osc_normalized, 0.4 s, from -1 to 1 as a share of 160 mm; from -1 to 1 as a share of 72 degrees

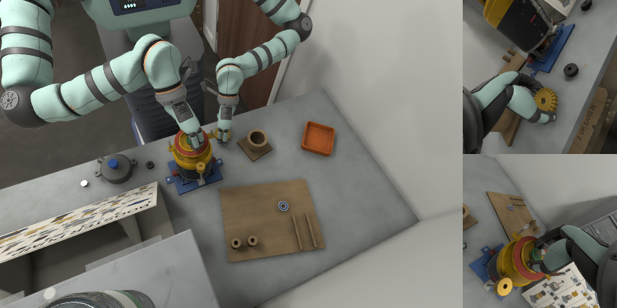R 487 -19 202, 0 0 -100, 99 15 0, 27, tips 12 20 104, 20 60 105, 5 60 105. L 401 110 12, 0 0 -100, -92 39 0, 47, tips 13 -8 105, 20 -67 105, 5 -68 105. Base. Camera 803 -100 760, -38 25 -89, 40 91 8

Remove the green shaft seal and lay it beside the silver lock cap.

[0.004, -0.009, -0.005, 0.000, 0.000, 0.000, 0.60, -0.001, 0.030, 0.003, 0.000, -0.031, 0.000, 0.000, -0.026, 0.000, 0.000, 0.000, 0.000, 0.000, 0.000, 0.000, -0.20, -0.007, 0.116, 0.011, 0.006, -0.053, 0.005, 0.001, -0.065, 0.011, 0.000, 0.000, 0.000]
